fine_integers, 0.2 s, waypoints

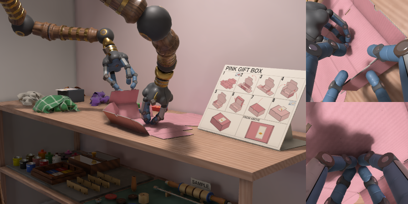R 664 -13 22, 0 41 -91, -1 91 41, 10, tips 0 -13 176, 16 0 179, 0 17 179, -16 0 179. L 607 120 162, 1 -62 -79, -100 -1 0, 60, tips 0 39 178, 40 0 179, 0 -40 179, -40 0 179. Base. Camera -323 -1514 373, 55 82 -15, 83 -55 0
66408,-1257,2212,185,-30720,-6508,1036,0,-1338,17607,1625,-50,17904,4,1659,17863,-1603,-6,17910,60651,12029,16229,18528,-18300,6418,5970,0,3948,17838,3991,-18,17870,5,-3983,17863,-4013,-1,17863,0,0,0

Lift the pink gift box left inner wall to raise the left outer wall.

66258,-1042,286,203,-30715,-6503,4553,0,-4875,18886,2249,-199,18266,4,1657,17945,-1805,-90,17903,60816,8819,16237,17993,-17741,7034,5959,0,3955,17837,3985,-19,17807,-1,-3926,17860,-3705,-75,17713,4,-5,-1
